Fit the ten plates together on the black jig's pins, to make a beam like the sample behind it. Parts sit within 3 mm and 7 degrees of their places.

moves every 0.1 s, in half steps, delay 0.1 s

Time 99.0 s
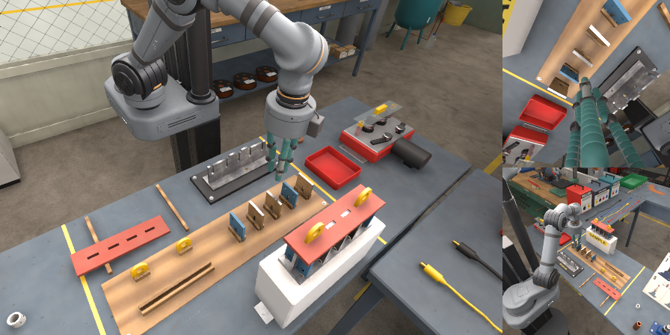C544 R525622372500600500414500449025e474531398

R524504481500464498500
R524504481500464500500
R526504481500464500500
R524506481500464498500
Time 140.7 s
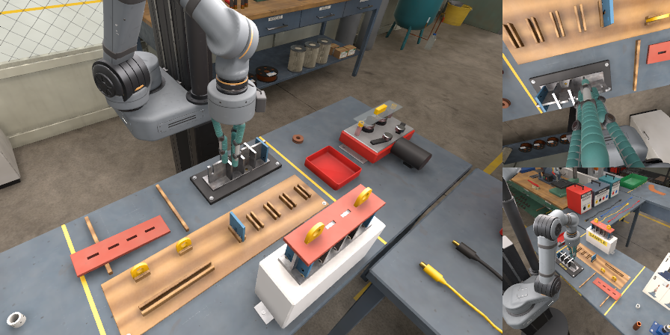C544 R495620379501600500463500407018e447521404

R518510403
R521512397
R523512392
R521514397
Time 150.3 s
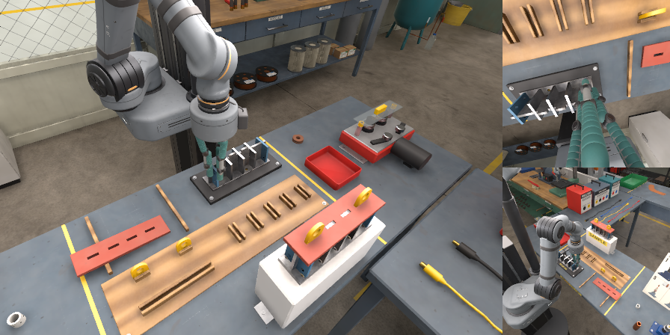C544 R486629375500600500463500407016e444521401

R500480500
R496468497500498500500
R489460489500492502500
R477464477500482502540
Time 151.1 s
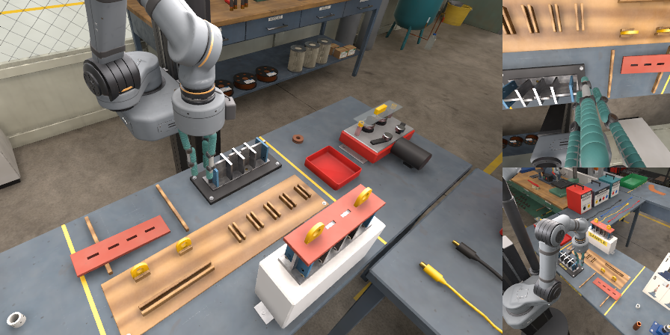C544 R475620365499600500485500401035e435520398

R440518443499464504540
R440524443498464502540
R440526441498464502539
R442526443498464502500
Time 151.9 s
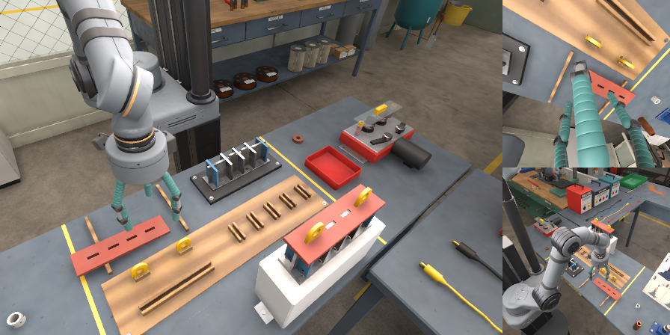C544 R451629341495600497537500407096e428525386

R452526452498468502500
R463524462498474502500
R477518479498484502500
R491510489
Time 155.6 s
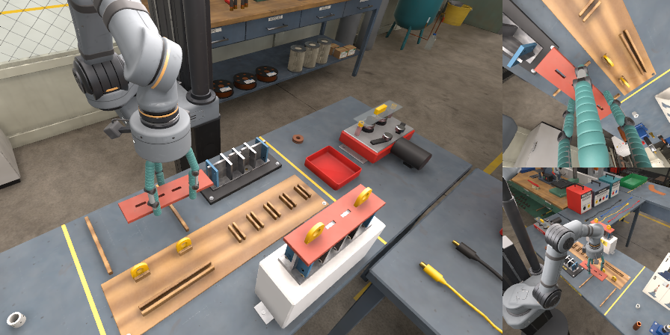C544 R465619350496600497561500421079e432522393

R587490568504500498500
R585496568504500498500
R585498566
R585498568501498496500
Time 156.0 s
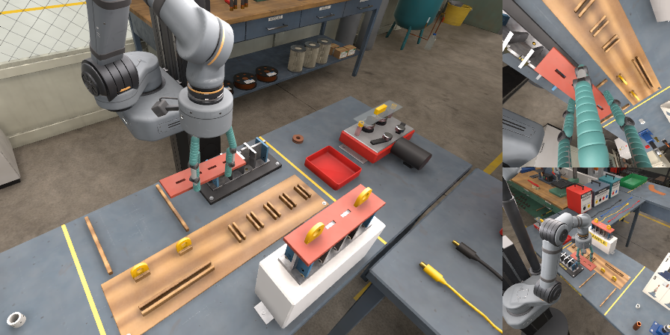C544 R484616365497600498561500421079e441522398

R583498566
R572500557504500498500
R556506545504500498500
R534510526
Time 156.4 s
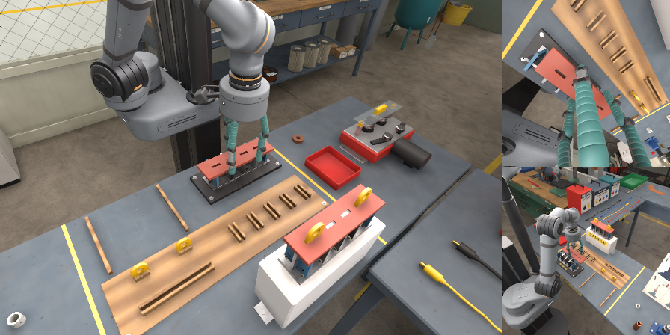C544 R504617380499600499561500421079e454524403

R513510510
hold
R498498500
hold
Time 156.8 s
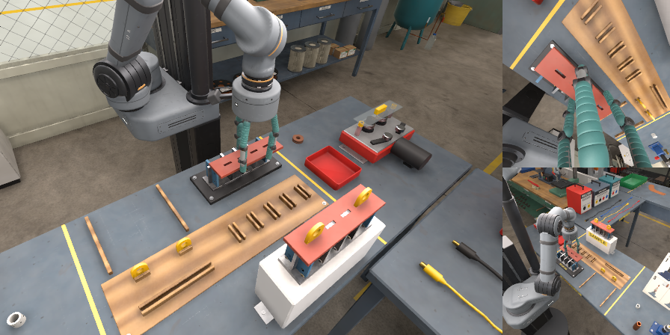C544 R507620382500600500562500421079e456524403

hold
hold
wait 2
R490498513
R479498527
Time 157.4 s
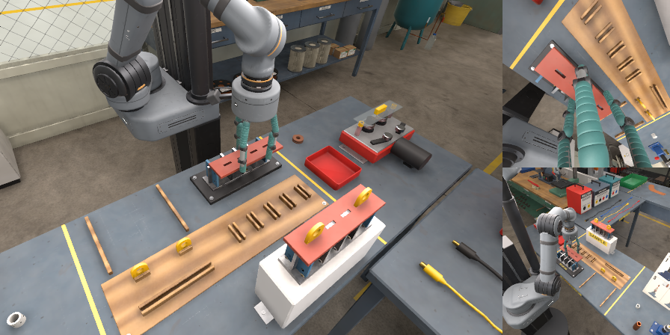C544 R507620383500600500562500421079e456524403

R472498534
R474498532
R483502522
R491502511
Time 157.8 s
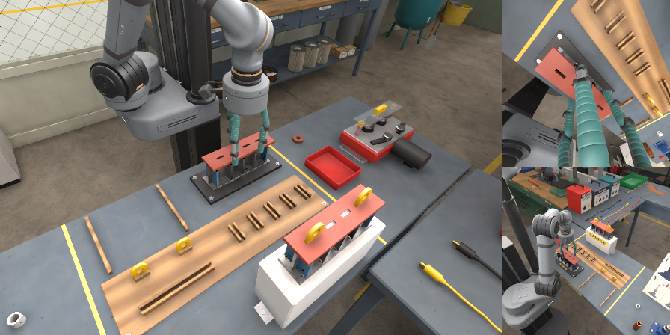C544 R501620389500600499562499421079e450522406

R497500504
hold
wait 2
R500500500
R500506500
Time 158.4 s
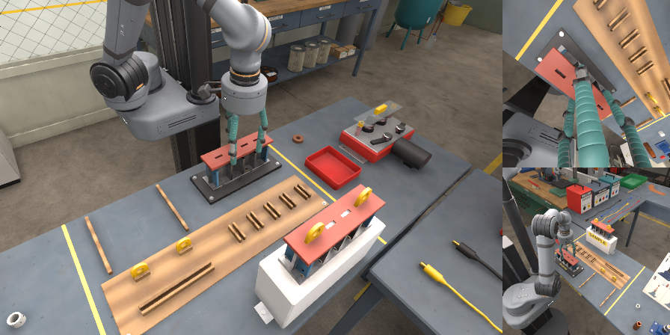C544 R501621390500600500562500421079e450522406

R498508502
R498508502
R500508500
R500504500
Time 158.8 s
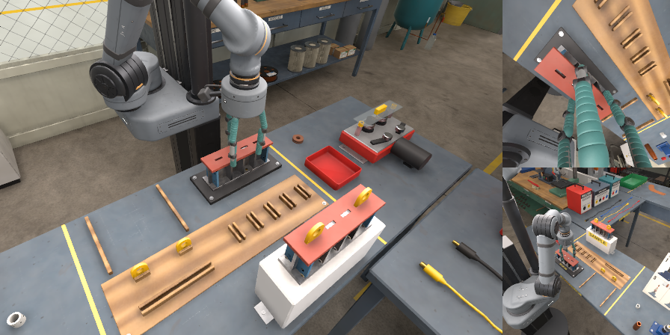C544 R501623390500600500562500421079e451522406

hold
hold
R500496500
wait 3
R500500500500500500511
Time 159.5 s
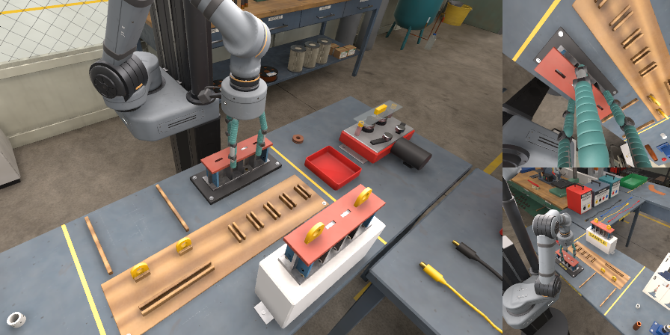C544 R501624390500600500562500421079e451522406

hold
hold
hold
R500496500
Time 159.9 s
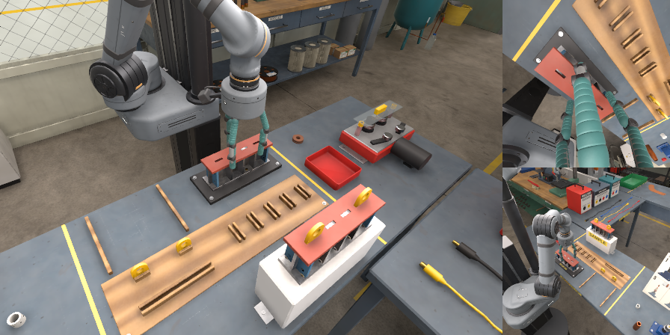C544 R501624390500600500562500421090e451522406

R498486498
R495476491500500500460
R487478473500500500460
R478486452500500500460
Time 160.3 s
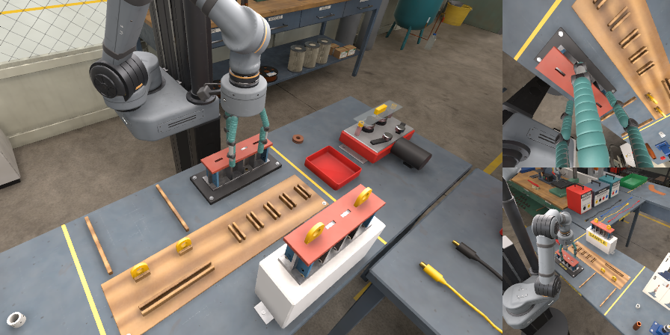C544 R500620389500600500562500421086e449522406

R467494432500500500460
R459500416500502500460
R459502410500502500464
R459504410
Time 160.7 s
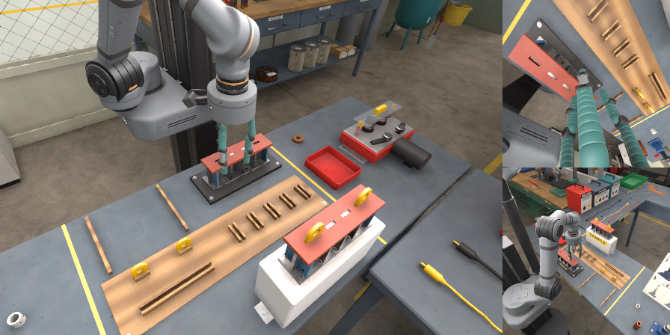C544 R494619375500600500561500421057e445522401

R459510410
R457514411
R459518412
R459522412
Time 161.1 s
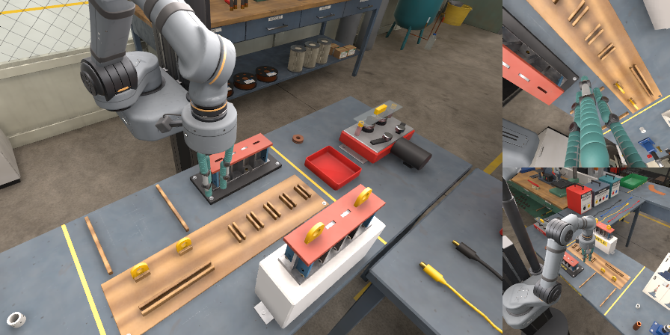C544 R483622353500600501561501421030e443527388

R459524412
R462522420
R469518433498502500500
R478516450
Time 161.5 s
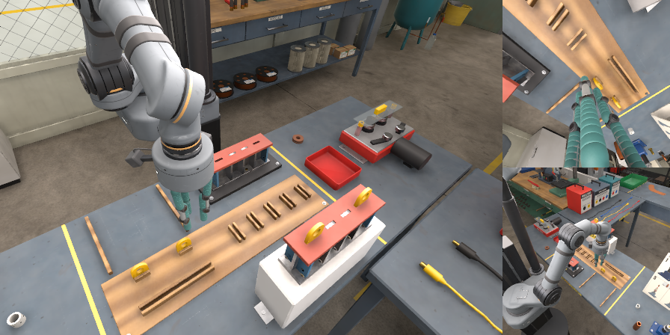C544 R475626337500600501561501421030e441531380

R488512471
R494508485
hold
hold
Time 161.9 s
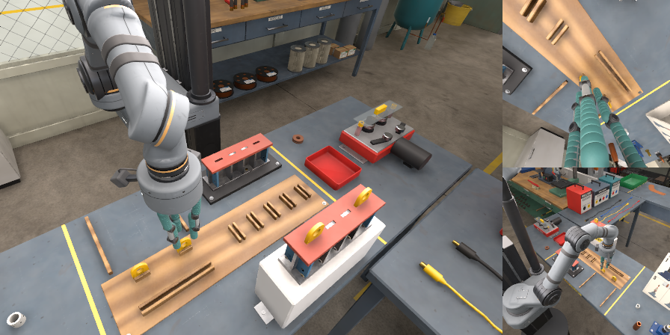C544 R472629329500600500561501420030e441535375

hold
hold
hold
R500512502500496500500
R500524502500494500500
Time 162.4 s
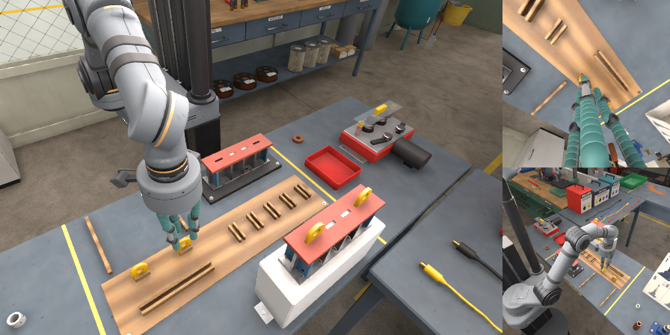C544 R472629329500600500561500421030e441535375

R500532502
R502532500
R500524500
R500514500
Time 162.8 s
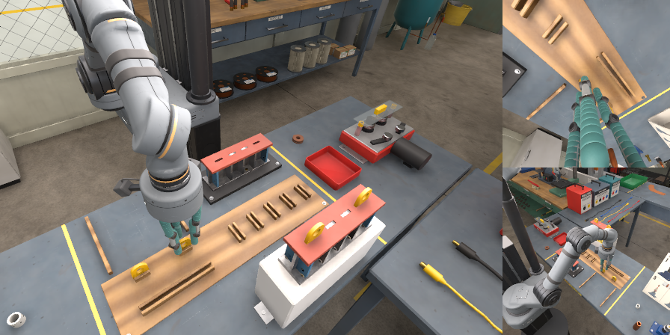C544 R472636329499600500563500422030e442537373

hold
R500502500
hold
R500500500500500500470
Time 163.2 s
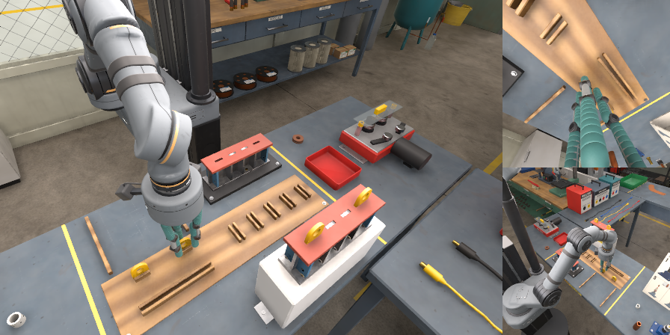C544 R472637329500600500563500422030e442537373

R500500500
hold
hold
hold
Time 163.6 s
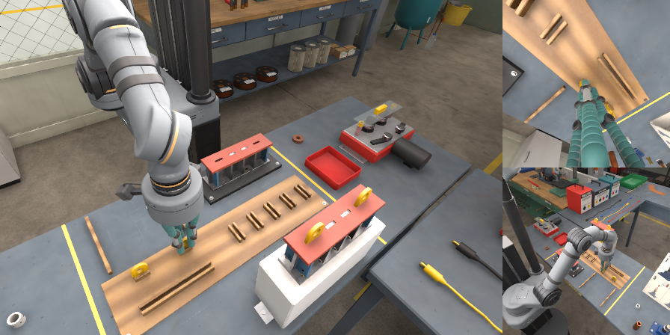C544 R472637329500600500563500422012e442537373

hold
hold
hold
hold
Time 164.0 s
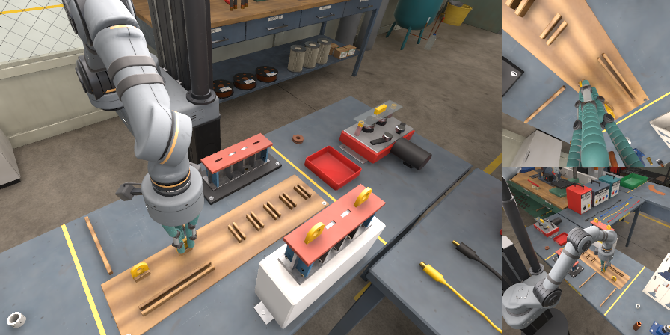C544 R472637329500600500563500422011e442537373

hold
R500486500
R500468502
R501454506
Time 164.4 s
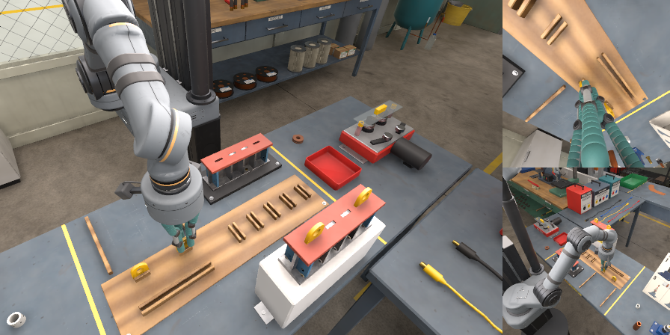C544 R472635329500600500563500422011e442537373

R505446511
R518454530
R531468553
R539476572
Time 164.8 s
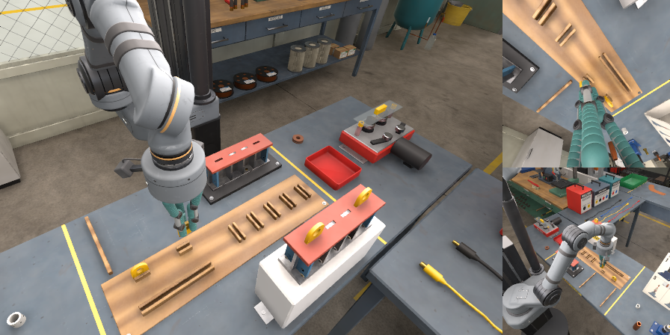C544 R475625334500600500562500422011e441532378

R544478581
R547478585
R549478587502502500500
R549478587
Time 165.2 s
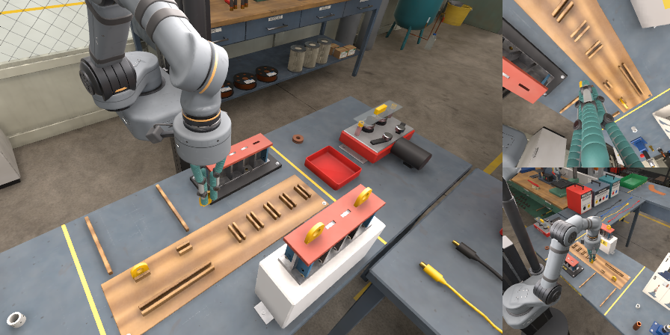C544 R485620352500600499562499422011e443527389

R547478587
R547478585
R547480585
R549484585
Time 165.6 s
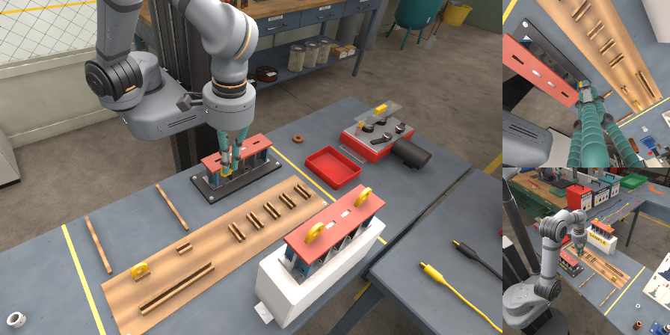C544 R495615371500600499562499421011e446523398

R549488587502502500500
R549494587
R547498585
R539502572
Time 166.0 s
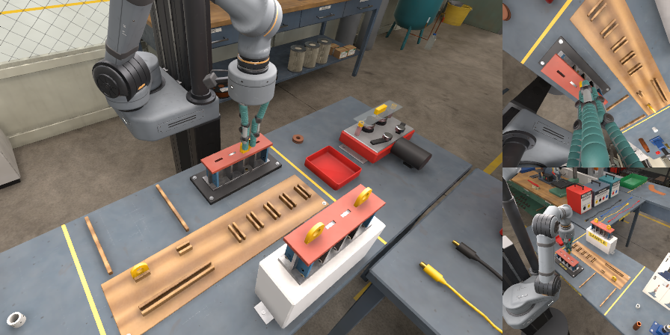C544 R506613390500600500561500421011e451522406

R529504555
R518506534
R510504517
R505502507500500500500
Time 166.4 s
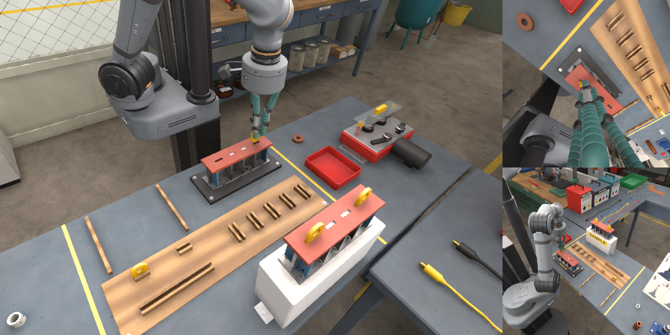C544 R512614401500600500561500421011e456522411

hold
hold
hold
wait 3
R500502500
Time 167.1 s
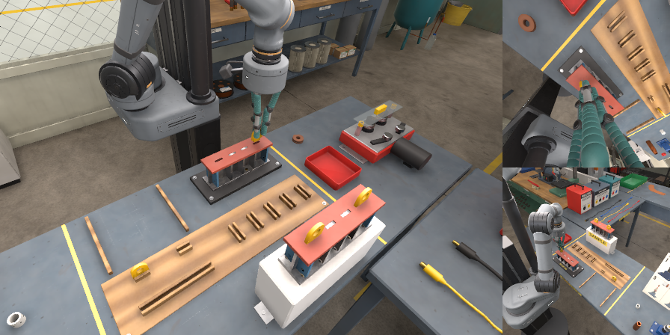C544 R512614401500600500561500421011e457522411

R500506500500498500500
R500510502
R500512502
R500512500
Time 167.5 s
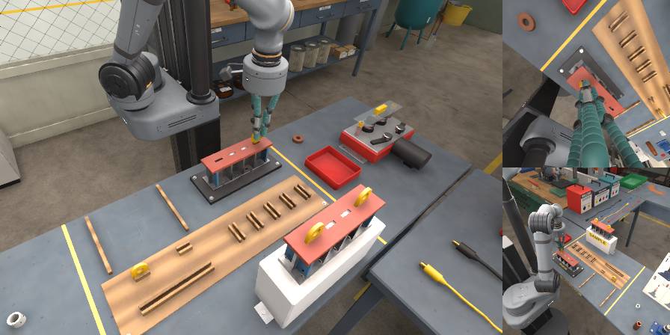C544 R512616401500600500562500421011e457522411

R500510500
R500510500
R500510500
R500508500
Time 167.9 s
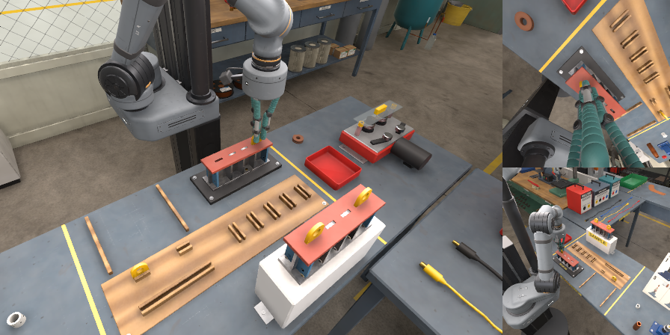C544 R512618401500600500562500421011e458523411

hold
hold
R502500500
hold
hold
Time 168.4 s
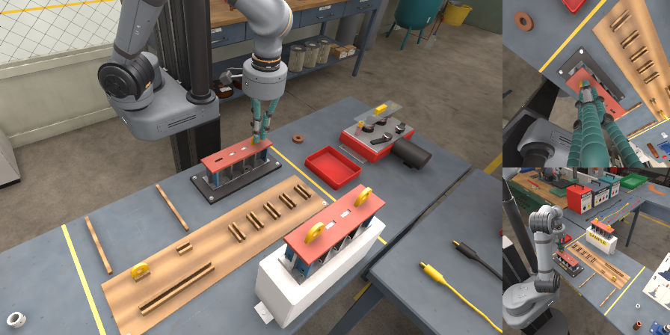C544 R512618401500600500562500421011e458523411

hold
R500500500500500500514
hold
hold
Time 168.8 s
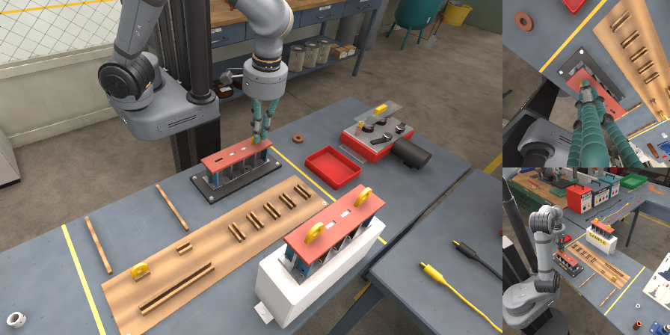C544 R512618401500600500562500421013e458523411

hold
hold
R500492500
R498476500
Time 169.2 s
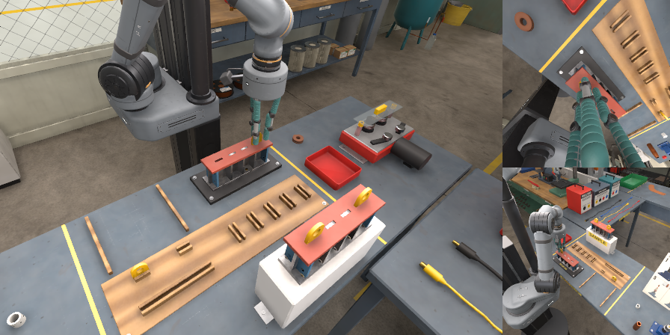C544 R512618401500600500562500421025e458523411

R495464493
R490460483500500500505
R475474463
R458494439
